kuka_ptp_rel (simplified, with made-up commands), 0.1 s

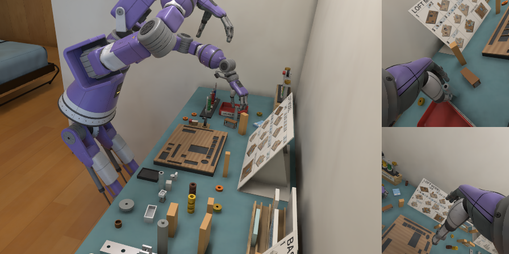R joints 140 20 -61 95 79 -115 69, 462 -26 1304, 0 0 -100, 100 0 0, 96, tips 15 -12 123, 21 106 124, 4 106 125, -13 107 122. L joints 93 68 -81 91 87 -41 -10, 551 320 883, 0 0 -100, -87 50 0, 29, tips 15 -25 124, 23 -69 126, 6 -69 126, -10 -40 66. Torso joints 433. Base. Camera 688 -1196 1552, -21 86 -47, 96 27 6

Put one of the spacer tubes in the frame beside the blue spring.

L: PTP_REL {A1 -0.80, A2 -0.37, A3 -0.12, A4 -0.67, A5 0.02, A6 0.88, A7 -0.49}
L: GRIP(29.5)
